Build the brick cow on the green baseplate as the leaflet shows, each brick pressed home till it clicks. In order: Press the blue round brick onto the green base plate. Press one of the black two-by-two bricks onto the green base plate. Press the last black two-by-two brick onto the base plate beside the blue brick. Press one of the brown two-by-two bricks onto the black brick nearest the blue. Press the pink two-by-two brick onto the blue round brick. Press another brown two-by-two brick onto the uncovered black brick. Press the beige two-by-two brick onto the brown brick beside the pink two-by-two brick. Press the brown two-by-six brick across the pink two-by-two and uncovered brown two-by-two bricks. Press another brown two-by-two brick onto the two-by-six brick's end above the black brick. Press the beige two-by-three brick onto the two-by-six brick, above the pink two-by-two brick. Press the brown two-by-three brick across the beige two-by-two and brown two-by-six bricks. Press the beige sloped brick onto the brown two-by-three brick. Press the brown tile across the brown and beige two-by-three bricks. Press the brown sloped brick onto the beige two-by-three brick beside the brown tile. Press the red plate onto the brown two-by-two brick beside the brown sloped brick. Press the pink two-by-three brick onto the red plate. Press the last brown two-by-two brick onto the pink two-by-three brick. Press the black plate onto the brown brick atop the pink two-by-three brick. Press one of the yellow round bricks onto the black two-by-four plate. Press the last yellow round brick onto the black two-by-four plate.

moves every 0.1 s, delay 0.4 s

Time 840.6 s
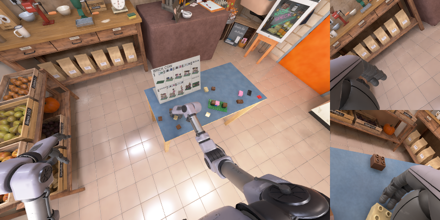C561 R523705345500600500406500533042t515518624i523576626m505575626r489540566l473538559e564648262 L388633271500600500540500408096t515512623i526395624m505394625r484394622l460398603e408635185 E477562

Rt500504500i500495500m500496500
Rt500505500i499494500m500495500
Rt500505500i499494500m500494500
Rt500505500i499494500m500494500
Rt500504500i499494500m500494500
Rt500501500i499493500m500494500
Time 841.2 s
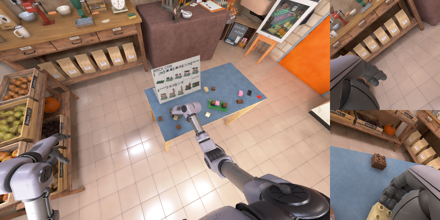C561 R523706345500600500406500533036t515521624i523572626m505572626r489540566l473538559e564648262 L388633271500600500540500408096t515512623i526395624m505394625r484394622l460398603e408635185 E477562

Rt501507499i500496499m500497499
Rt502521494i499491497m500492496r500501498l500500498
Rt504534488i499486495m500488494r500500497
Rt504535486i499484494m500486493l500500497
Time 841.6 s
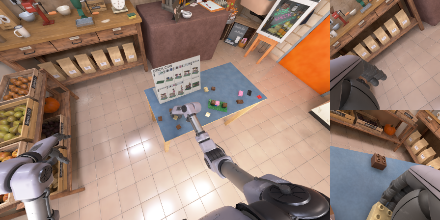C561 R523705345500600500406500533029t515523625i522566626m505567626r489540566l473538559e564648262 L388633271500600500540500408096t515512623i526395624m505394625r484394622l460398603e408635185 E477562

R502496500t504534487i498481494m500483493r500500497
R504488501r500500497l500500498
R512482505500503500500i498481493l500500498
R525480510500507500500r500500497l500500498
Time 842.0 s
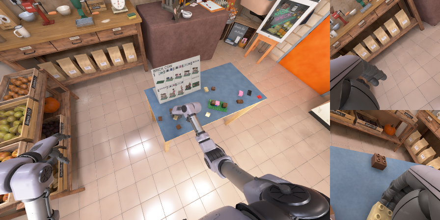C561 R523706345500600500406500533026t515526624i522566626m505566625r489540563l473538557e564648262 L388633271500600500540500408096t515512623i526395624m505394625r484394622l460398603e408635185 E477562

R537483515500513500500
R546487519499519500500m500484493r500501497l500501498
R549491520499525500500
R551493520500528500500
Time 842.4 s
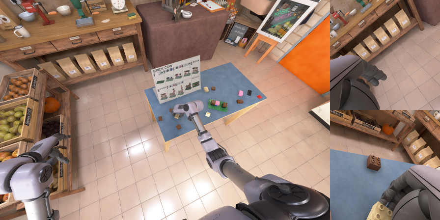C561 R528699347500600500407500537026t515526624i522566626m505566625r489540560l473538555e570648262 L387633271500600500540500408096t515512623i526395624m505394625r484394622l460398603e408635185 E477562

R551493520501531500500r500501499l500501498
R551494520501533500500
R551493521500534500500
R550494520500533499500r500501499l500501499
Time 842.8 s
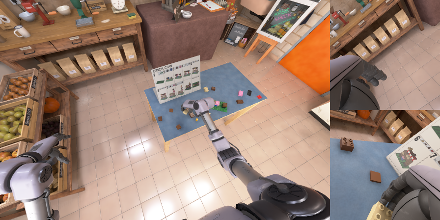C561 R548695355500600499424500565026t515526624i522566625m505566625r488541557l473538553e584645262 L388633271500600500540500408096t515512623i526395624m505394625r484394622l460398603e408635185 E477562

R550494521500533499500
R551494521501533499500
R552493521501531499500
R551493521500528499500
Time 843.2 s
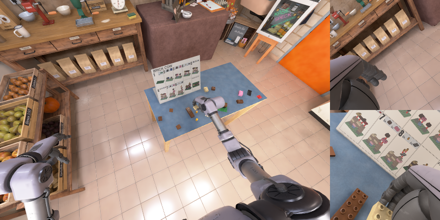C561 R570692364499600499463500593026t515526624i522566625m505566625r488542556l472539551e594642262 L388633271500600500540500408096t515512623i526395624m505394625r484394622l460398603e408635185 E477562

R548496520500524499500
R543500518500518499500
R534505513500512499500
R522510508500506500500
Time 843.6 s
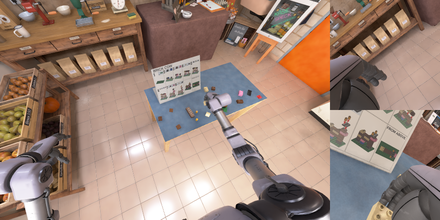C561 R591689373500600500507500600026t515526624i522566625m505566625r488543556l472540551e598638267 L388633271500600500540500408096t515512623i526395624m505394625r484394622l460398603e408635185 E477562

R510511504
hold
hold
R500500499500500499500
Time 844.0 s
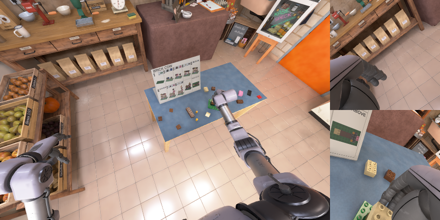C561 R606690378499600500525500597026t515526624i522566625m505566625r488543556l472540551e598635273 L388633271500600500540500408096t515512623i526395624m505394625r484394622l460398603e408635185 E477562

hold
hold
R499503499
R499505498
